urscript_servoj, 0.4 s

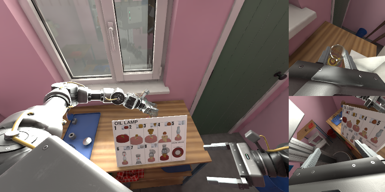R joints 53 46 -50 130 -64 18 -100, 348 -91 1136, -26 81 -53, 96 15 -24, 110. L joints 57 51 -83 99 -18 -17 -106, 616 229 975, 61 -49 -62, -63 -78 0, 43. Torso joints 873. Base. Camera 123 40 1574, 64 35 -68, 48 -88 0
servoj([0.9272, 0.8047, -0.8775, 2.2739, -1.1091, 0.3112, -1.7482]) # right
rq_move(0) # right
servoj([0.9957, 0.8967, -1.4563, 1.7274, -0.3164, -0.2970, -1.8529]) # left
rq_move(156) # left
set_torso([0.873])
set_base([0.000, 0.000, 0.0000])

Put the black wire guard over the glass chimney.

servoj([0.9957, 0.9061, -1.4553, 1.7377, -0.3173, -0.2977, -1.8513]) # left
rq_move(120) # left
set_base([0.000, 0.000, -0.0002])
